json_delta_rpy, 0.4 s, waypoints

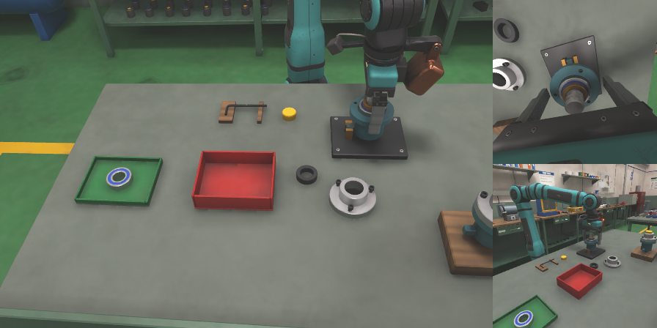R 475 151 83, 0 0 -100, -100 -4 0, 102. Camera 1178 55 662, -67 -16 -73, -16 98 -7

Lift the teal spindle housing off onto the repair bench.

{"arm": {"position": {"x": -0.1, "y": 0.1, "z": -2.6}, "rotation": {"roll": 0.0, "pitch": 0.0, "yaw": 0.5}, "grip": 0.56}}
